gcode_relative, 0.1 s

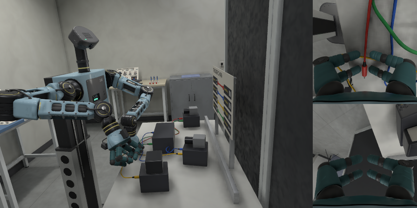R 460 -435 1043, 52 -25 -82, 30 95 -10, 8, tips 19 -12 109, 19 12 109, -19 12 109, -19 -12 109. L 299 -33 843, 0 4 -100, 100 9 0, 16, tips 19 16 109, 19 -16 110, -19 -16 108, -19 16 109. Base. Camera 728 -1037 1434, -25 93 -26, 97 24 -8

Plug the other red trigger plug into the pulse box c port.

T1 G91 G1 X0.0 Y0.0 Z0.0 A0.0 B0.0 C0.0 S8.1
T2 G91 G1 X0.0 Y0.0 Z0.0 A0.0 B0.0 C0.0 S6.5
T2 M100 (thumb) 0.0 -1.5 0.0
T2 M100 (index) 0.0 1.2 0.4
T2 M100 (middle) 0.0 1.0 0.4
T2 M100 (ring) 0.0 -1.5 -0.1
